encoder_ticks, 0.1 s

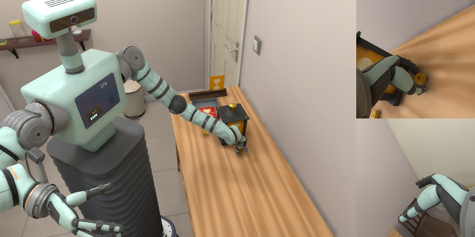R joints 3 77 25 127 -131 56 -86, 447 -341 581, 61 74 -27, 77 -63 0, 81, tips 13 -10 103, 18 89 104, 3 90 105. L joints 27 21 -9 50 13 -88 119, 478 436 18, 0 0 -100, -13 -99 0, 40, tips 12 -14 104, 20 -67 106, 6 -66 105. Torso joints 426. Base. Camera 709 -501 1008, -41 65 -63, 87 49 -6
2079,2922,2332,3491,552,2680,1069,81,13,-10,103,18,89,104,3,90,105,2357,2286,1950,2616,2191,1042,3401,40,12,-14,104,20,-67,106,6,-66,105,426,0,0,2048

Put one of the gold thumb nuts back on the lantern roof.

2079,2922,2332,3491,552,2680,1069,81,13,-10,103,18,89,104,3,90,105,2361,2286,1947,2602,2188,1054,3401,38,12,-13,104,19,-65,105,6,-65,105,426,0,0,2048
